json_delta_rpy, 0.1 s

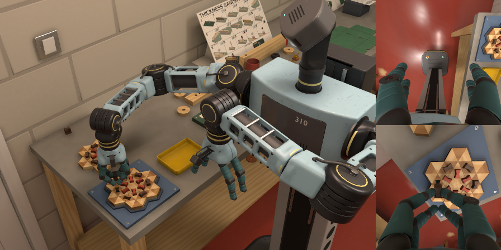R 442 -380 96, 1 0 -100, -87 50 -1, 6, tips 19 -11 130, 19 10 131, -19 8 130, -19 -8 129. L 336 -51 247, 1 0 -100, 0 -100 0, 112, tips 19 66 131, 19 -66 131, -19 -66 131, -19 66 131. Base. Camera 897 444 1001, -54 -58 -61, -71 70 -3

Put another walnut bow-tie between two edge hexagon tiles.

{"right": {"position": {"x": 3.5, "y": 0.0, "z": -1.7}, "rotation": {"roll": 0.0, "pitch": 0.3, "yaw": 0.0}, "grip": 0.00}, "left": {"position": {"x": 4.0, "y": 0.0, "z": -1.3}, "rotation": {"roll": 0.0, "pitch": 0.3, "yaw": 0.0}}, "base": {"forward": 0.9, "left": 0.0, "turn_left": 0.0}}
